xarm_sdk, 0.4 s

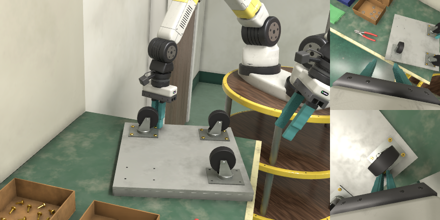R 607 -46 45, 4 3 -100, 51 -86 0, 11. L 517 434 229, 36 -20 -91, -48 -88 0, 56. Camera 1244 1061 655, -47 -79 -40, -87 49 6
right.set_servo_cartesian([606.6, -46.0, 45.4, -179.8, -2.7, 30.9])
right.set_gripper_position(84)
left.set_servo_cartesian([516.9, 434.5, 228.8, -180.0, -24.2, -28.7])
left.set_gripper_position(436)

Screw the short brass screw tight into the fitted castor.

right.set_servo_cartesian([612.9, -49.8, 47.0, -180.1, -3.3, 74.9])
right.set_gripper_position(0)
left.set_servo_cartesian([516.3, 434.9, 228.7, -180.0, -24.2, -28.7])
